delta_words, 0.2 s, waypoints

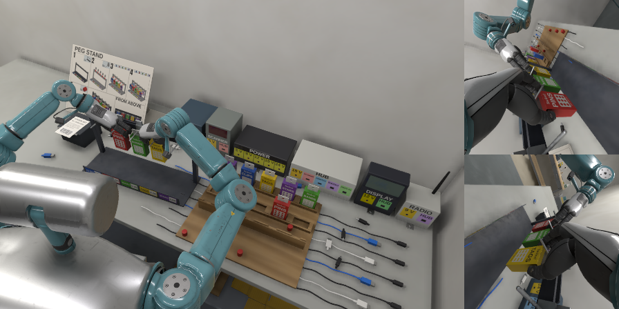R -225 770 831, 8 91 40, -94 -6 33, 48, tips 15 15 124, 21 77 125, 4 78 125. L -370 771 886, 21 91 35, -92 6 39, 48, tips 15 -16 124, 20 -78 126, 4 -78 125. Base. Camera 948, 3 70 72, 100 -5 0

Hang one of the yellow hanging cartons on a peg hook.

R right 0 open 4t500497500i500502500m500502500 L right 0 tipaway 0 open 3t500501500i500498500m500498500
